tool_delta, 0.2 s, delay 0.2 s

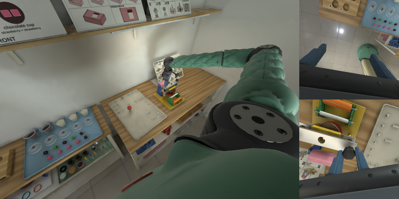R 151 606 753, 0 100 0, -39 0 -92, 29. L -847 235 -19, 0 100 0, 79 0 61, 110. Base. Head -38 47. Camera 829, 0 73 68, 100 0 0

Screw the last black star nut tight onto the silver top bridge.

R499501516500500500472 L500500500 B500500500 E501500
